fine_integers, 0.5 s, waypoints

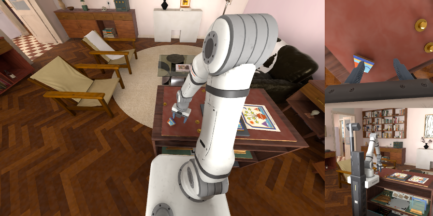R 413 57 893, 0 -1 -100, -43 -90 1, 69. Base. Head 3 52. Camera -1 154 1530, 62 3 -78, 5 -100 0
41277,5717,89285,30575,-6881,16,6919,0,0,0,518,9000

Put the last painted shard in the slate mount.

41884,10352,88252,30366,-8101,-25,6919,-10,0,0,518,8994
